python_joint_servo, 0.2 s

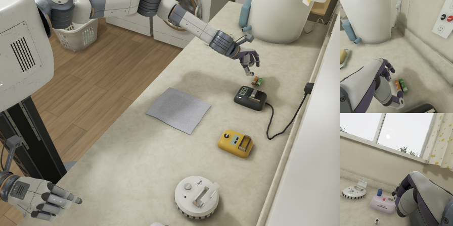R joints 13 59 -37 136 163 40 -92, 505 -151 174, 63 44 -65, 72 -1 69, 0, tips 21 44 80, 17 48 125, 6 44 75, -10 40 66, -23 38 60. L joints 61 71 -79 66 36 -46 131, 609 702 59, 62 3 -78, 7 -100 2, 36, tips 15 -12 113, 15 -82 114, 6 -44 74, -10 -40 66, -22 -39 59. Torso joints 747. Base. Camera 859 -277 803, -39 56 -73, 82 58 0
right.servo_j([0.226, 1.022, -0.646, 2.380, 2.853, 0.695, -1.597])
right.gripper.move(0.000)
right.move_thumb(0.021, 0.044, 0.080)
right.move_index(0.017, 0.048, 0.125)
right.move_middle(0.006, 0.044, 0.075)
right.move_ring(-0.010, 0.040, 0.066)
right.move_little(-0.023, 0.038, 0.060)
left.servo_j([1.063, 1.237, -1.372, 1.144, 0.625, -0.809, 2.287])
left.gripper.move(0.036)
left.move_thumb(0.015, -0.012, 0.113)
left.move_index(0.015, -0.082, 0.114)
left.move_middle(0.006, -0.044, 0.074)
left.move_ring(-0.010, -0.040, 0.066)
left.move_little(-0.022, -0.039, 0.059)
torso.move(0.747)
base.move(0.000, 0.000, 0.000)

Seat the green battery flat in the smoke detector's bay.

right.servo_j([0.226, 1.022, -0.646, 2.380, 2.852, 0.694, -1.596])
right.move_thumb(0.022, 0.044, 0.081)
right.move_middle(0.006, 0.044, 0.074)
right.move_ring(-0.010, 0.040, 0.067)
right.move_little(-0.022, 0.038, 0.060)
left.servo_j([1.121, 1.097, -1.381, 0.939, 0.732, -0.891, 2.059])
left.gripper.move(0.037)
left.move_thumb(0.016, -0.012, 0.113)
left.move_ring(-0.010, -0.040, 0.065)
left.move_little(-0.021, -0.039, 0.059)
